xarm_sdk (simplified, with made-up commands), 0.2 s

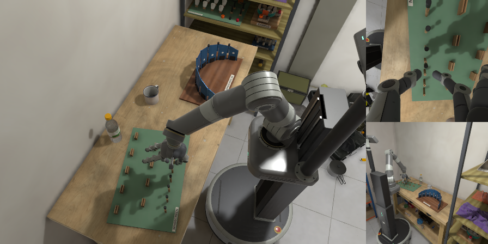R 503 128 123, 8 0 -100, 100 1 8, 25, tips 0 -25 176, 30 125 157, 0 23 178, -30 124 157. Base. Camera 361 697 1338, 9 -55 -83, -99 -15 0
arm.set_servo_cartesian([502.7, 127.7, 123.3, 175.3, 0.3, 90.4])
arm.set_gripper_position(141)
arm.move_thumb(0.0, -25.2, 175.9)
arm.move_index(30.3, 124.5, 157.2)
arm.move_middle(0.0, 23.4, 178.3)
arm.move_ring(-30.3, 124.1, 157.2)
base.move(0.0, 0.0, 0.0)

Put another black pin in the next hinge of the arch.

arm.set_servo_cartesian([503.8, 135.1, 114.2, 174.7, 0.1, 90.7])
arm.set_gripper_position(142)
arm.move_thumb(0.0, -24.7, 175.8)
arm.move_index(30.3, 124.0, 156.8)
arm.move_middle(0.0, 23.7, 178.1)
arm.move_ring(-30.3, 124.2, 157.1)
